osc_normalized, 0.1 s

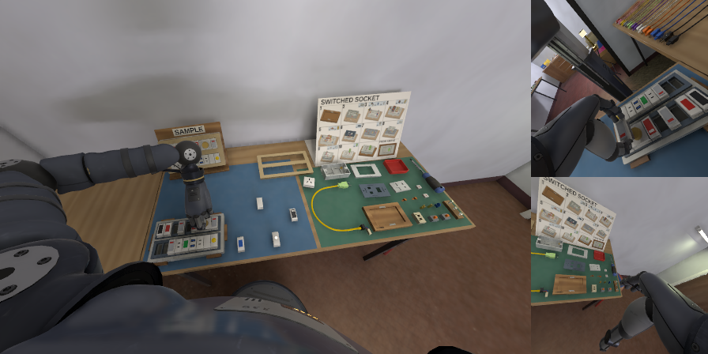R 360 -471 351, 0 0 -100, 97 -25 0, 96, tips 15 -12 123, 21 106 124, 4 106 125, -13 107 122, -28 104 102. L 318 285 99, 1 0 -100, 92 38 0, 40, tips 15 -19 124, 23 -74 125, 6 -75 125, -10 -43 57, -22 -41 52. Base. Camera 122 16 657, 59 14 -80, 23 -97 0

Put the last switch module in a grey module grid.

[0.000, 0.000, 0.000, 0.000, 0.000, 0.000, -1.00, 0.000, 0.000, 0.000, 0.000, 0.000, 0.000, 0.000, 0.000, 0.000, 0.000, 0.000, 0.000, 0.000, 0.000, 0.000, -0.054, 0.148, -0.007, 0.003, 0.001, -0.015, 0.46, 0.000, 0.000, 0.000, 0.000, 0.000, 0.000, 0.000, 0.000, 0.000, 0.000, 0.000, 0.000, 0.000, 0.000, 0.000, 0.000, 0.000, 0.000]
